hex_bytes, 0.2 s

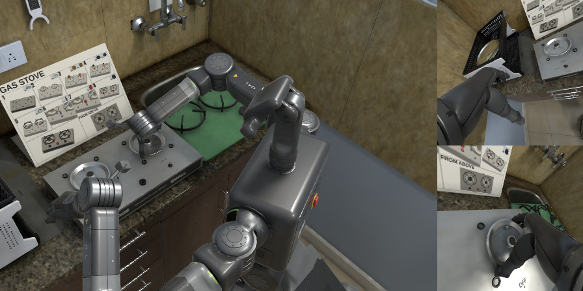R -190 1133 1077, -2 100 3, 3 -3 100, 96, tips 15 -21 118, 22 112 121, 4 113 122, -12 110 120, -28 105 102. L -282 928 606, 0 100 0, 89 0 -45, 96, tips 15 12 123, 21 -106 124, 4 -106 125, -13 -107 122, -28 -104 102. Base. Camera 2039, 4 72 69, 100 -6 0

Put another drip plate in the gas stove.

7FD80683A800800800000800800800800800800800800800800800800800800800800800800800800800000800800800800800800800800800800800800800800800800800800
